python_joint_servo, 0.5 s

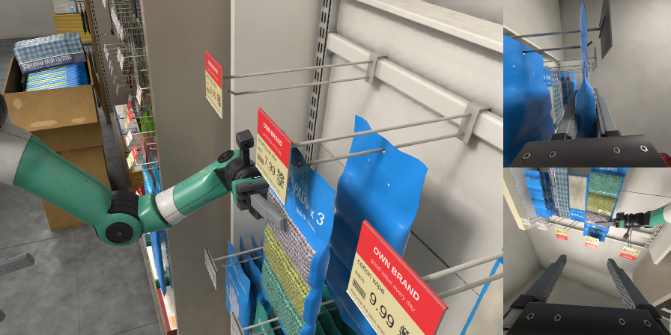R joints -57 -5 122 1 -7 -1, 249 186 1321, 51 78 36, -84 54 0, 80. L joints 66 35 85 -81 73 -62, 402 527 1385, 93 -23 28, -24 -97 1, 24. Torso joints 462. Base. Camera 722 221 1752, -68 50 -54, 58 82 3
right.servo_j([-0.996, -0.081, 2.138, 0.010, -0.115, -0.012])
right.gripper.move(0.080)
left.servo_j([1.144, 0.616, 1.481, -1.413, 1.277, -1.086])
left.gripper.move(0.024)
torso.move(0.462)
base.move(0.000, 0.000, 0.000)

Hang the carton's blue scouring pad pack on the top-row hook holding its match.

right.servo_j([-0.996, -0.081, 2.137, 0.011, -0.115, -0.013])
left.servo_j([1.158, 0.732, 1.247, -1.374, 1.309, -1.205])
left.gripper.move(0.022)
